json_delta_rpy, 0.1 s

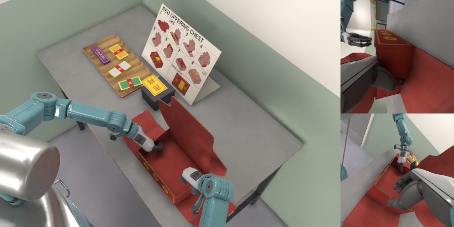R 507 -128 114, -1 3 -100, 10 99 3, 28, tips 15 26 124, 22 68 125, 5 68 125. L 546 128 21, 63 -1 -77, 0 100 -1, 0, tips 16 -41 123, 18 -53 124, 5 -54 123. Base. Camera 207 -404 1173, 35 45 -83, 78 -62 -1

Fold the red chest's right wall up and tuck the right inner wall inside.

{"right": {"position": {"x": 2.6, "y": -3.7, "z": 3.5}, "rotation": {"roll": 2.2, "pitch": 0.8, "yaw": -3.2}, "grip": 0.37, "middle": {"middle_x": 0.0, "middle_y": 1.0, "middle_z": 0.6}}}
